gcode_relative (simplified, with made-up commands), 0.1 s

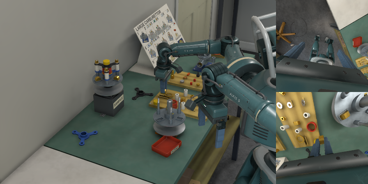R 228 -604 136, 0 0 -100, 65 76 0, 15. L 340 93 393, 0 0 -100, 0 -100 0, 110. Base. Camera 867 1052 1198, -25 -82 -52, -95 31 -2

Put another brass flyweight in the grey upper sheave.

T1 G91 G1 X7.5 Y16.5 Z14.1 A-0.3 B-0.3 C5.2 S8.9
